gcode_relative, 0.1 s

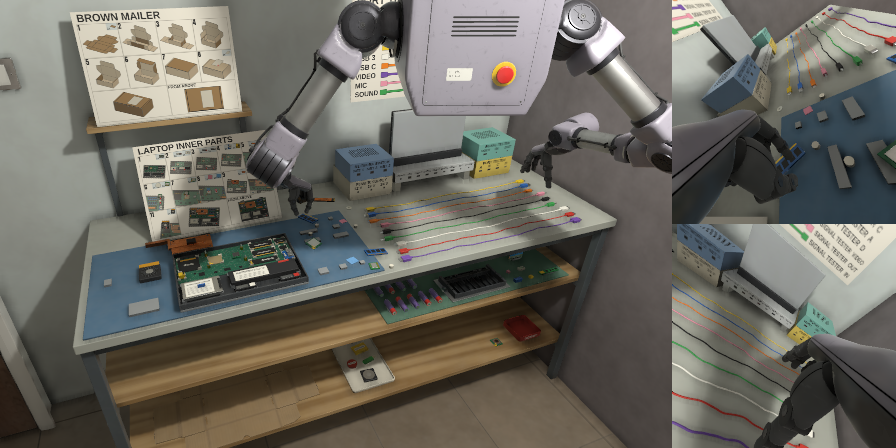R 320 -370 173, 0 0 -100, 97 25 0, 96, tips 15 -12 123, 26 105 124, 5 106 125, -16 106 122, -40 102 103. L 320 382 58, -2 1 -100, -64 77 2, 9, tips 15 -29 124, 22 -64 126, 5 -43 74, -11 -40 66, -27 -38 60. Base. Camera -1025 301 814, 86 -2 -52, -2 -100 0

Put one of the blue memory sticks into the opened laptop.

T2 G91 G1 X8.0 Y-0.6 Z0.1 A0.1 B-0.3 C3.8 S9.2
